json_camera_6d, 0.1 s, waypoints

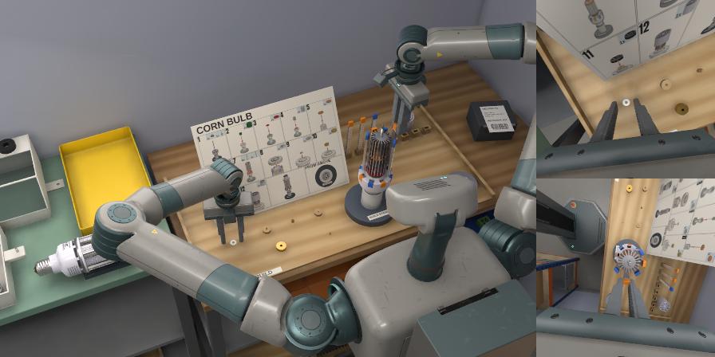R 335 -133 1631, 3 65 76, -38 -70 61, 13. L -99 163 1755, 3 66 75, 99 -10 6, 37. Base. Camera 1468, -2 -65 -76
{"right": {"position": [0.335, -0.133, 1.631], "rotation": [-0.925, 0.305, -0.225, -0.378, -0.695, 0.611], "gripper": 0.013}, "left": {"position": [-0.099, 0.163, 1.755], "rotation": [-0.114, -0.748, 0.654, 0.993, -0.103, 0.055], "gripper": 0.037}, "base": [0.000, 0.000, 0.000]}

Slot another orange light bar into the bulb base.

{"right": {"position": [0.332, -0.127, 1.634], "rotation": [-0.926, 0.302, -0.226, -0.376, -0.696, 0.612], "gripper": 0.008}, "left": {"position": [-0.099, 0.163, 1.755], "rotation": [-0.116, -0.751, 0.650, 0.993, -0.103, 0.058], "gripper": 0.037}, "base": [0.000, 0.000, 0.000]}
